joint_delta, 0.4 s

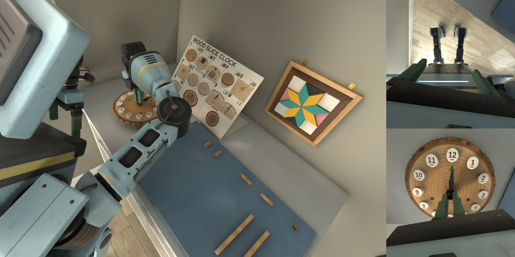R joints 137 16 -85 77 -83 99 -107, 588 -64 82, 0 0 -100, -19 -98 0, 12. L joints 142 6 -69 107 -48 100 -82, 284 -26 176, -38 1 -93, -22 -97 8, 110. Torso joints 226. Base. Camera 62 -487 624, 66 20 -73, 41 -91 12

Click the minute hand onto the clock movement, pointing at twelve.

R501500501499501502500512 B500500500
